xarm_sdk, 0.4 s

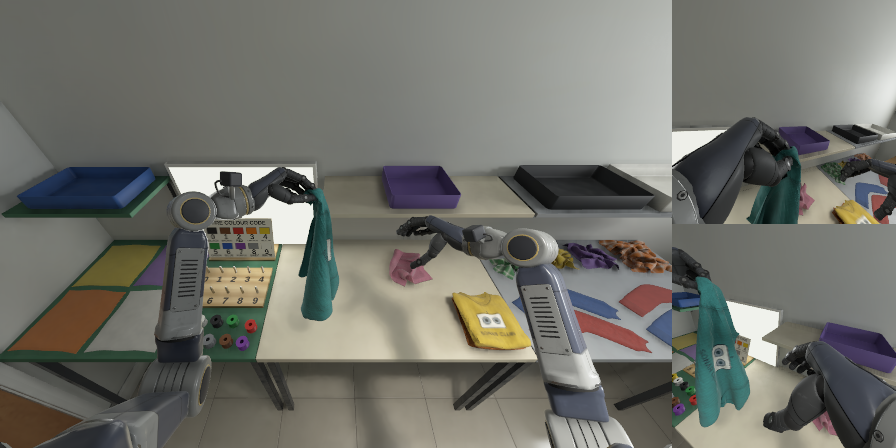R 542 -177 1233, 11 60 -79, 95 17 26, 78, tips 15 1 124, 21 93 125, 4 93 125, -13 94 122, -27 92 108. L 581 57 1353, 13 -84 -53, -92 9 -37, 0, tips 17 -47 121, 22 -61 126, 4 -59 124, -12 -54 122, -28 -57 109. Base. Head 0 40. Camera 120 -1 1662, 77 0 -64, 0 -100 0
right.set_servo_cartesian([541.8, -177.2, 1233.0, 161.9, -33.8, 110.3])
right.set_gripper_position(686)
right.move_thumb(14.6, 0.5, 124.3)
right.move_index(21.1, 93.0, 125.4)
right.move_middle(3.8, 93.1, 125.3)
right.move_ring(-12.6, 93.6, 121.9)
right.move_little(-26.8, 91.9, 108.2)
left.set_servo_cartesian([580.7, 57.0, 1352.6, -144.7, -49.8, -123.8])
left.set_gripper_position(0)
left.move_thumb(17.1, -46.7, 121.3)
left.move_index(21.7, -60.8, 126.0)
left.move_middle(4.3, -58.8, 124.0)
left.move_ring(-12.4, -54.5, 121.8)
left.move_little(-27.6, -56.6, 109.2)
base.move(0.0, 0.0, 0.0)
head.move(0.1, 39.9)

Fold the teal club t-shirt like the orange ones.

right.set_servo_cartesian([541.8, -176.4, 1233.6, 161.9, -33.8, 110.3])
right.set_gripper_position(688)
right.move_thumb(14.6, 0.3, 124.1)
right.move_index(21.0, 93.2, 125.4)
right.move_middle(3.8, 93.3, 125.3)
right.move_ring(-12.5, 93.8, 121.9)
right.move_little(-27.1, 93.8, 107.6)
left.set_servo_cartesian([580.6, 58.1, 1352.8, -144.7, -49.8, -123.9])
left.move_thumb(18.4, -64.4, 112.4)
left.move_index(19.7, -43.5, 119.6)
left.move_middle(4.5, -54.2, 122.0)
left.move_ring(-12.5, -55.3, 121.8)
left.move_little(-27.6, -56.5, 109.3)
base.move(0.0, -0.1, 0.0)
